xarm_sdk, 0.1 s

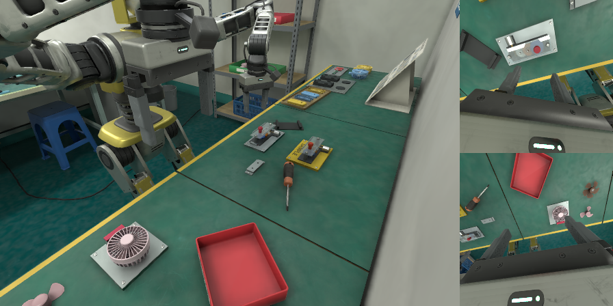R 453 -273 315, 0 0 -100, -7 -100 0, 110. L 331 209 129, 0 0 -100, -54 -84 0, 60. Base. Camera 709 -515 485, -46 68 -56, 83 55 -1
right.set_servo_cartesian([452.9, -273.3, 314.6, -179.9, 0.0, -3.9])
right.set_gripper_position(850)
left.set_servo_cartesian([330.6, 209.0, 129.0, 179.9, -0.2, -32.5])
left.set_gripper_position(464)
base.move(0.0, 0.0, 0.0)

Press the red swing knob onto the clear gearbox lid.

right.set_servo_cartesian([452.7, -273.3, 314.3, -179.9, 0.0, -4.0])
left.set_servo_cartesian([310.8, 217.3, 135.7, 180.0, 0.0, -32.4])
base.move(-0.1, 0.0, 0.0)
